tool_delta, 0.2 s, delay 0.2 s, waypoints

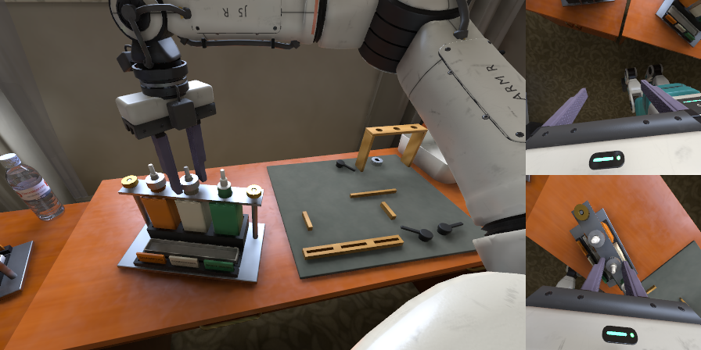R -140 268 335, 0 100 0, 71 0 71, 41. L -367 65 -81, 0 100 0, 83 0 56, 128. Base. Head -34 37. Camera 431, 0 61 79, 100 0 0

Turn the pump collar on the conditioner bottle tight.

R500500499500500394500 L499500500 B500500500 E500500
